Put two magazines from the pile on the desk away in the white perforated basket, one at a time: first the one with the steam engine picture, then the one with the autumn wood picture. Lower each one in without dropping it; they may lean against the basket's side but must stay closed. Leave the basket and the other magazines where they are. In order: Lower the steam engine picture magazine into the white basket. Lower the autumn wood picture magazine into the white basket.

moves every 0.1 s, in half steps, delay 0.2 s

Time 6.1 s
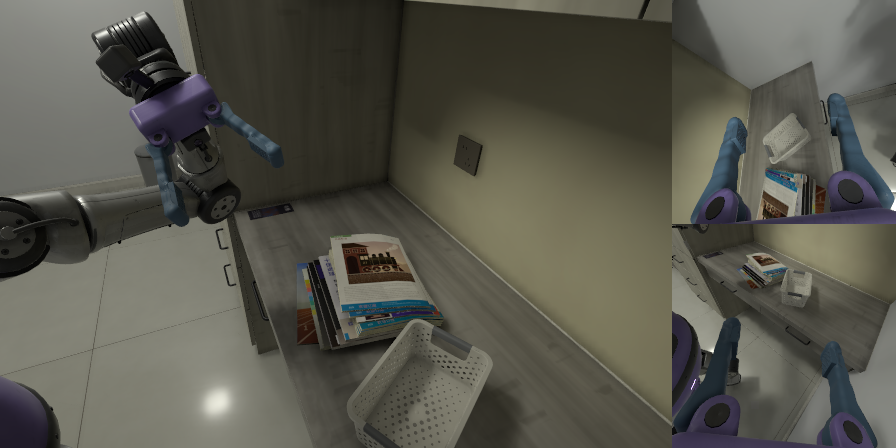C534 R450582231545544578582514445100e371603148 L471546332559549436419534452100e434589407

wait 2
L497498497497504501500
L495496491493508501500
L493492486488512502500e499512497
L489488480484518502500e497514497
L483482478477522503500e502524490
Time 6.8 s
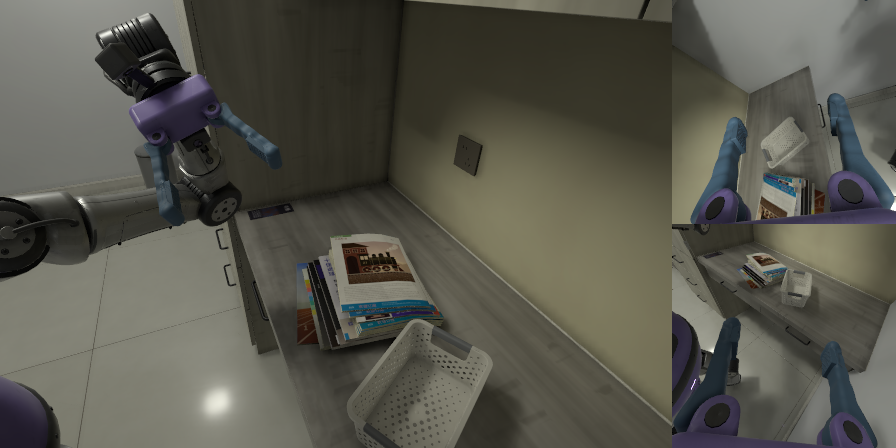C534 R450582231545544578582514445100e371603148 L471546331557548433418532453100e435590406

L479474478470526505500e501526487
L476466479465530505500e501532487
L476456486459532505500e500536485
L474446496452532506500e496542483
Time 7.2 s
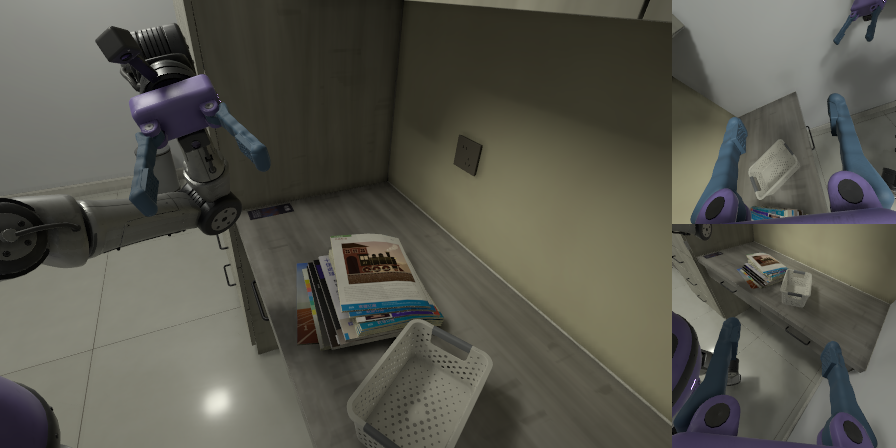C534 R450582231545544578582514445100e371603148 L466541326541534416409521464100e435594405

L474434511443532507500e493546480
L479426530436532508500e490554478
L486420555429530509500e487554475
L498418582422526511500e483556473
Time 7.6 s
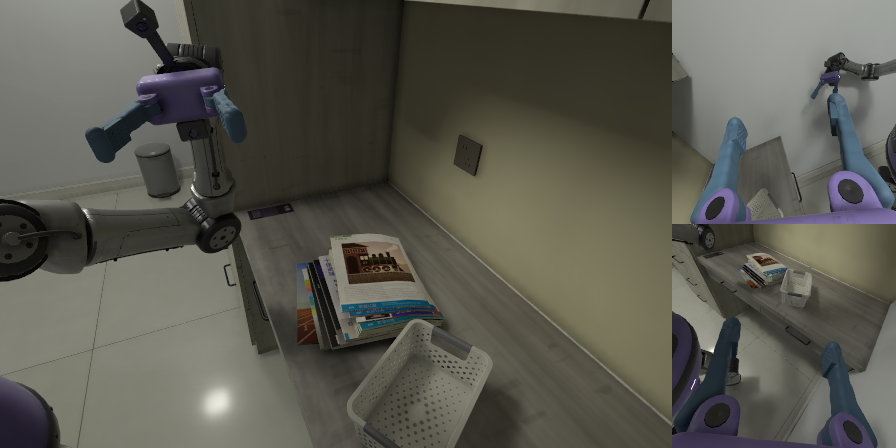C534 R450582231545543578582514445100e371603148 L461528327518499402402506482100e434603402

L511422613416520515500e479558472
L529434644409516521500e474560470
L548458676405512525500e466562466
L564490704403506531500e461562464
